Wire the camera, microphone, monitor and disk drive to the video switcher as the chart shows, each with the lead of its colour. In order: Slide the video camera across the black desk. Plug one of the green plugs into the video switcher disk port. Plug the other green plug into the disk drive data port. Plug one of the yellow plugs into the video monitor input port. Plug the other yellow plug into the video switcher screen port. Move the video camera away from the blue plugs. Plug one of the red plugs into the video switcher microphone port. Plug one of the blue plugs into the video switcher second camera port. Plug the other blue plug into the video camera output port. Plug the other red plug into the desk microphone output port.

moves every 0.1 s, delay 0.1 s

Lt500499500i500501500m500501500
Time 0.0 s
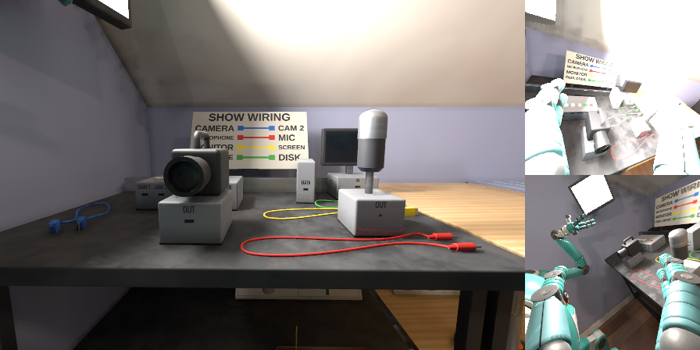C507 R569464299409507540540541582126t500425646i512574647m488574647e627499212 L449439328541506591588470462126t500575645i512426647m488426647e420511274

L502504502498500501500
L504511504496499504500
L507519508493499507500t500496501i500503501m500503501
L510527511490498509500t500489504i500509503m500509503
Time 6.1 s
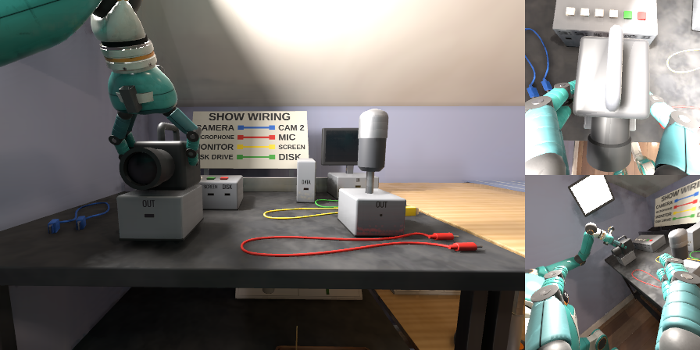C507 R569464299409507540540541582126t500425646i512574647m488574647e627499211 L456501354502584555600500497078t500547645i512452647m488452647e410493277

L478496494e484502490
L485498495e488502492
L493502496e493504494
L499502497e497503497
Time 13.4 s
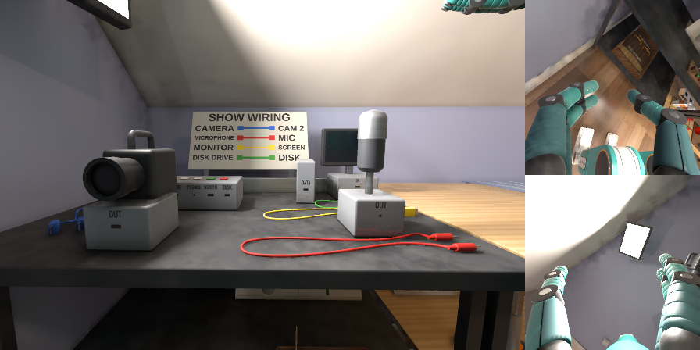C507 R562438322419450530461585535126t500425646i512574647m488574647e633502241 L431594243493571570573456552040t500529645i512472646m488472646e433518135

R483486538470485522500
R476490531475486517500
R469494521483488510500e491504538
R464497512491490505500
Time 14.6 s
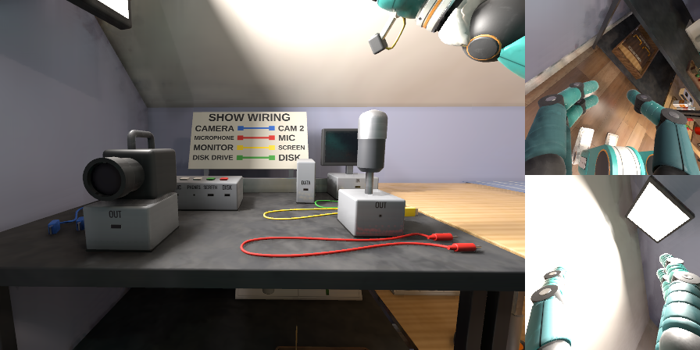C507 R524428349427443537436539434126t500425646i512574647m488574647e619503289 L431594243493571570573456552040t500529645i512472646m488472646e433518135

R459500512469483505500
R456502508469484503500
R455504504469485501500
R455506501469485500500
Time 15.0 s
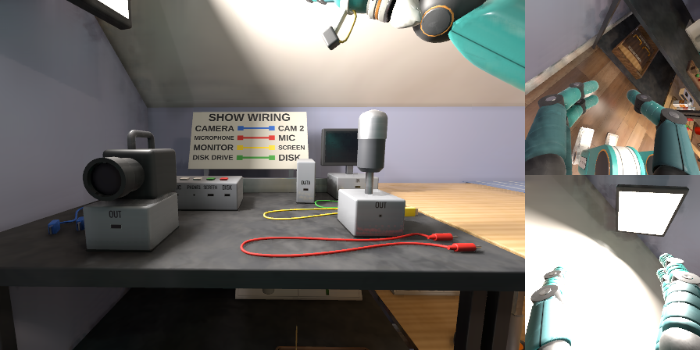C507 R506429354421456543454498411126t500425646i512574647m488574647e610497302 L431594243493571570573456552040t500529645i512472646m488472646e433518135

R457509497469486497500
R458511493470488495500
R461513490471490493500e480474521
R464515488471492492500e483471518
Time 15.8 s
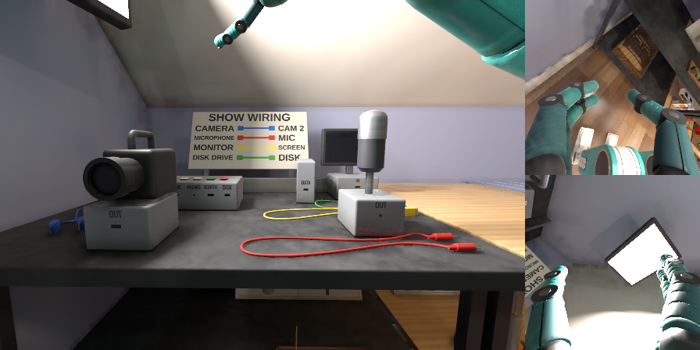C507 R475442346408509538467432435126t500425646i512574647m488574647e594476320 L431594243493571570573456552040t500529645i512472646m488472646e433518136

R489518483477502486500e489467506
R494518484479504486500e488468504
R499517485481506486500e491469502
R504515486482507486500e492470500 Le500500500
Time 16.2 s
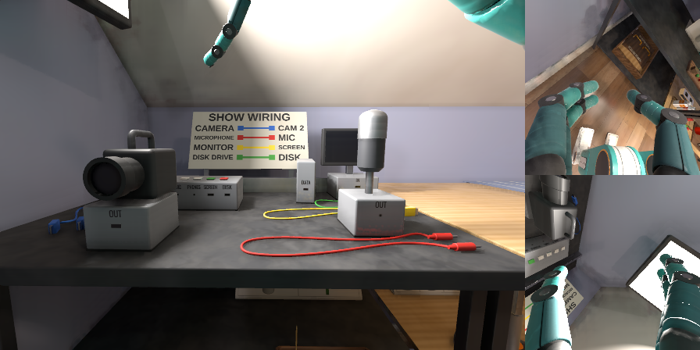C507 R471451339414539534450423461126t500425646i512574647m488574647e588463323 L431594243493571570573456552040t500529645i512472646m488472646e433518135

R508515487483508486500e493471498
R511513488485510487500e495473497
R514510488486511487500e494473496
R515508489488511487500e496474495
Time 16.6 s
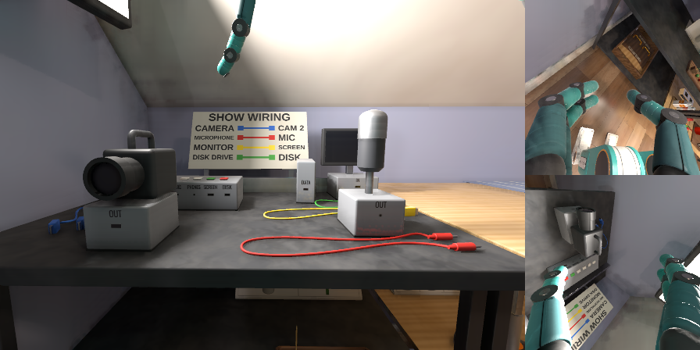C507 R475457334429562533431429487126t500425646i512574647m488574647e586450322 L431594243493571570573456552040t500529645i512472646m488472646e433518135

R517507490489511488500e496476494
R518505491490511489500e498479494
R519503492491512490500e497479493
R520503492493512490500e499480492
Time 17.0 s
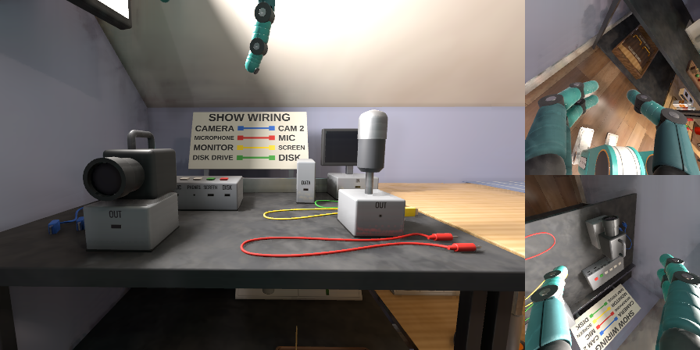C507 R484461330447578532420441510126t500425646i512574647m488574647e584440320 L431594243493571570573456552040t500529645i512472646m488472646e433518135

R519502492494511491500e499484493
R518500492494510492500e500485493
R517499493495510492500e500485493
R516498494496509493500e500488494
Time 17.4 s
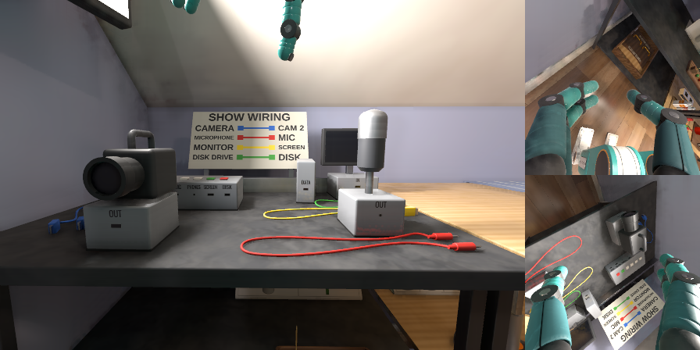C507 R492461326463587532416453529126t500425646i512574647m488574647e584433317 L431594243493571570573456552040t500529645i512472646m488472646e433518135

R515499495496508494500e500491495 L500500499
R514499495497507495500e501492495
R511498496498506496500e501492495
R509498496498505496500e500493496
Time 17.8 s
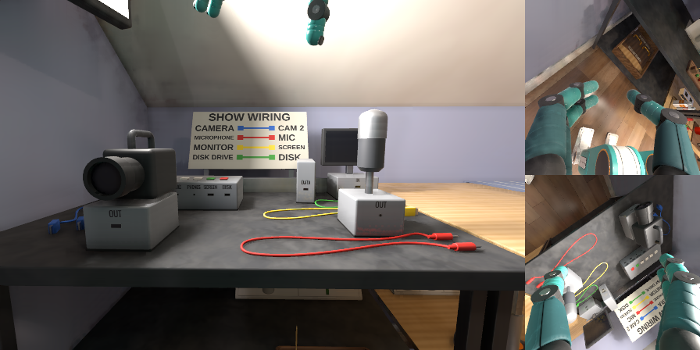C507 R499460324474591532417462540126t500425646i512574647m488574647e585428314 L431594243493571570573456552040t500529645i512472646m488472646e433517135

R507499497498504497500e500495497
R505499498499503498500
R503499499
hold
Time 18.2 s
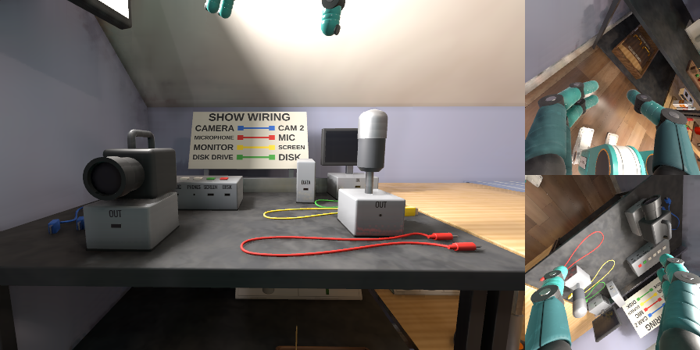C507 R502460323479593531418466546126t500425646i512574647m488574647e585426313 L431594243493571570573456552040t500529645i512472646m488472646e433517135

R500500500500501500500
hold
hold
B502500499
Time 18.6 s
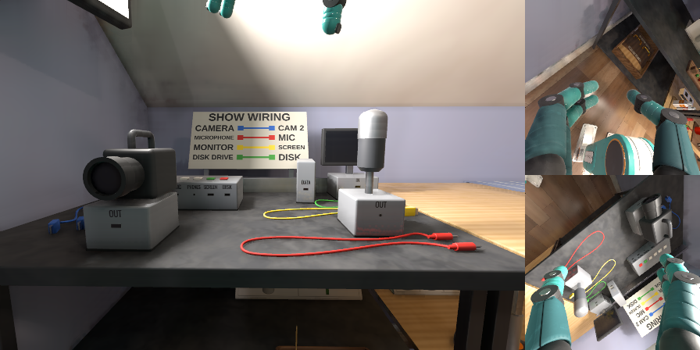C507 R502460323479593531418466546126t500425646i512574647m488574647e585426313 L431594243493571570573456552040t500529645i512472646m488472646e433517135

B511500495
B524500489
B538500483
B550500478
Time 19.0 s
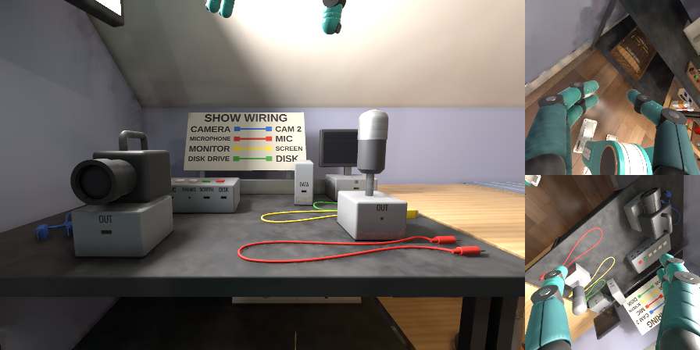C507 R502460323479592532418466546126t500425646i512574647m488574647e585426312 L431594243493571570573456552040t500529645i512472646m488472646e434518134

B558500474
R500501502 B561500472
B561500472
B557500474
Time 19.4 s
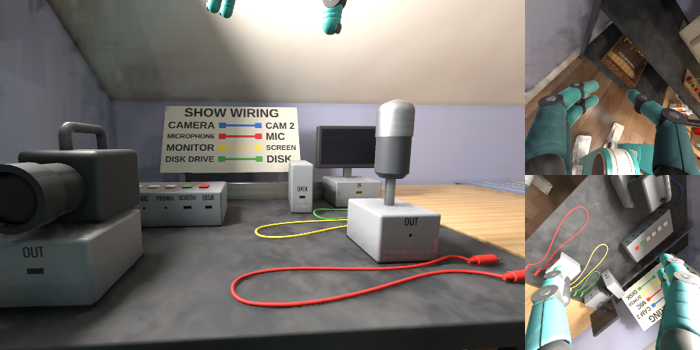C507 R502460323479593532418466546126t500425646i512574647m488574647e585426310 L431594243493571570573456552040t500529645i512472646m488472646e436518131

B550500477
B540500482
B527500487
B512500494
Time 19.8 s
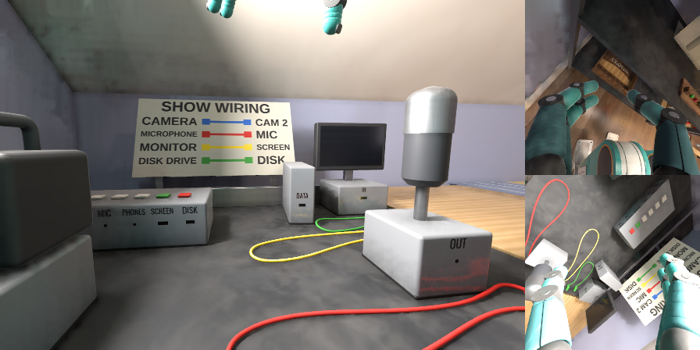C507 R502460323479593531418466546126t500425646i512574647m488574647e585426311 L431594243493571570573456552040t500529645i512472646m488472646e434517133

hold
hold
hold
hold
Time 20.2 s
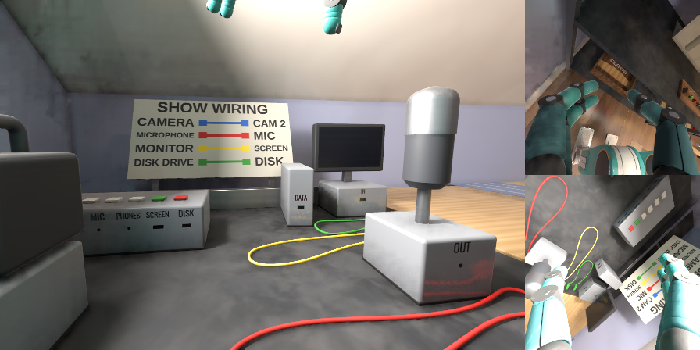C507 R502460323479593532418466546126t500425646i512574647m488574647e585426313 L431594243493571570573456552040t500529645i512472646m488472646e433518136

hold
hold
R508506506502503500500t500502500i500498500m500498500
R516513515504506501500t500504501i500497501m500497501
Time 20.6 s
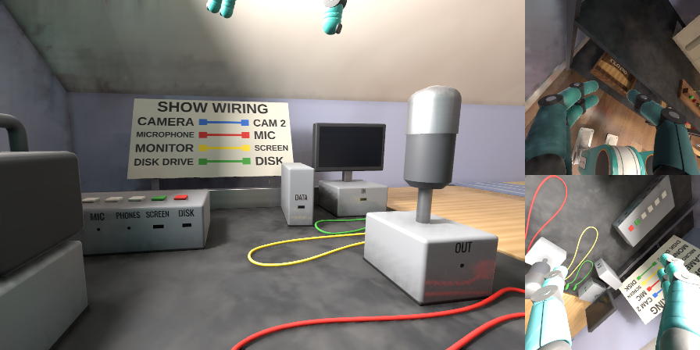C507 R502460323479593532418466547126t500425646i512574647m488574647e585426313 L431594243493571570573456552040t500529645i512472646m488472646e433518135

R526522524506509502500t500516505i500488504m500488504
R533527530508511502500t500506500i500494500m500494500
R536530532509513501500t500508499i500491499m500491499
R536530531509513500500t500503497i500495498m500495498
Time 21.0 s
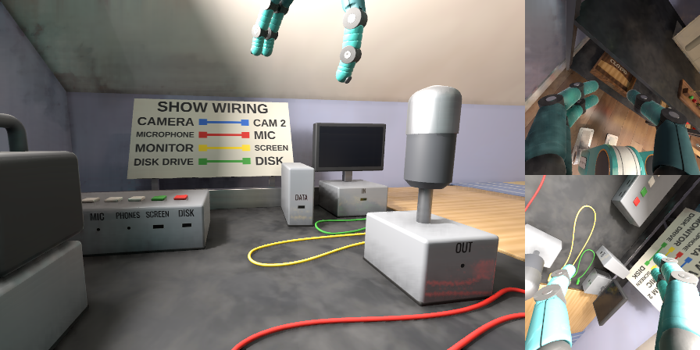C507 R514470334483588544426459554112t500436648i512565649m488565649e595432310 L431594243493571570573456552040t500529645i512472646m488472646e433517135

R537531530507513499500t500506498i500493498m500492498
R537530529505512499500t500506499i500491499m500491499
R539531528502511498500t500507499i500490499m500490499
R539532525499510497500t500507500i500488500m500488500
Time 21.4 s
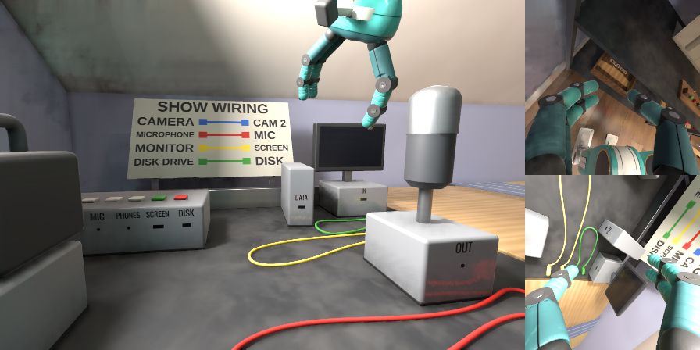C507 R530483347493584554437454563095t500442646i512555647m488555647e606439305 L431594243493571570573456552040t500529645i512472646m488472646e433517135

R540533522496509497500t500507500i500487500m500487500
R541534520493508497500t500507500i500487500m500487500
R542534519490508498500t500507500i500488500m500488500
R542536517486507498500t500508500i500488500m500488500
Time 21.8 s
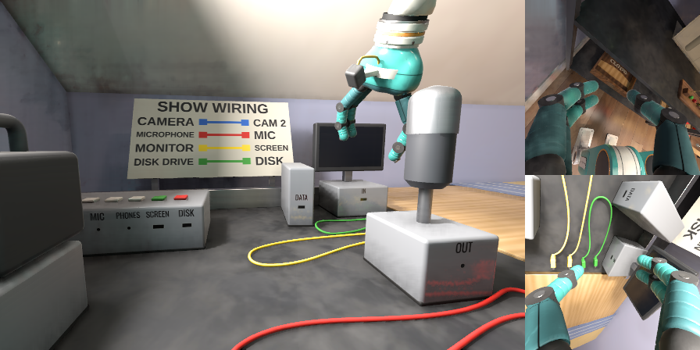C507 R548497356503588547444463574073t500451645i512541646m488540646e613444300 L431594243493571570573456552040t500529645i512472646m488472646e433517135

R541536516482507498500t500508500i500495500m500495500
R540536514480507498500t500509500i500495500m500495500e496503506
R536532512481506499500t500511500i500497500m500497500
R530526511483505500500t500505499i500495499m500495499
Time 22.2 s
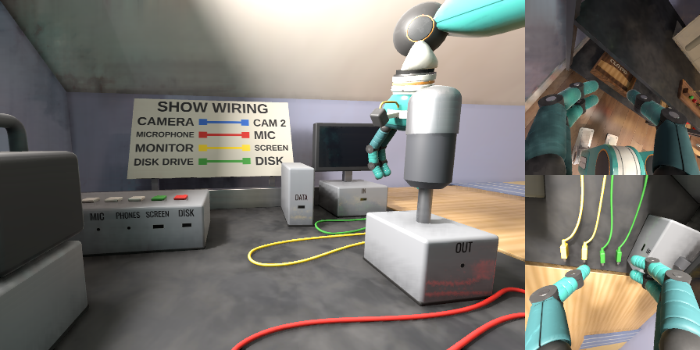C507 R565513362509597521452486586055t500460646i512532647m488532647e615447299 L431594243493571570573456552040t500529645i512472646m488472646e433517135

R521519507488504500500t500515497i500486497m500486497
R512511504493503500500t500504500i500499500m500499500
R505504501t500511498i500493499m500494499
R501501500t500497502i500506502m500507502
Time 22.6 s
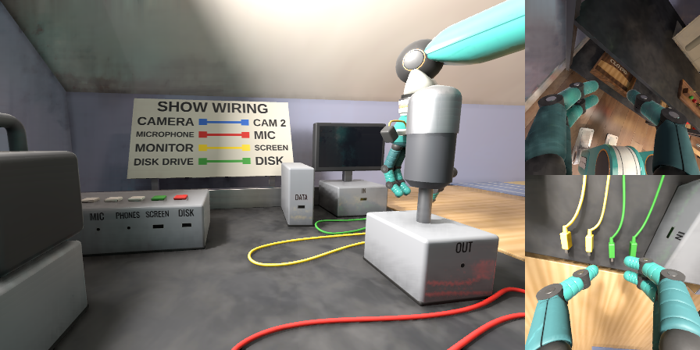C507 R573520364509599505456500590036t500471644i512525645m488525645e612448303 L431594243493571570573456552040t500529645i512472646m488472646e433517135

R500500500t500497501m500505501
hold
R499502500t500504500i500496500m500496500
R497510498500501502500t500505500m500495500
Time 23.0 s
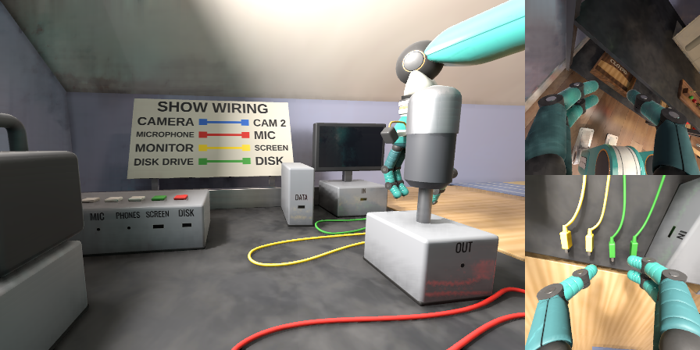C507 R573520364509599505457500590042t500469645i512529647m488529646e612448303 L431594243493571570573456552040t500529645i512472646m488472646e433517135

R495519497501501504500t500508500m500492500
R496523497501501504500t500504500i500495500m500495500
R497521498t500504500i500495500m500495500
R498516500t500504500i500495500m500496500
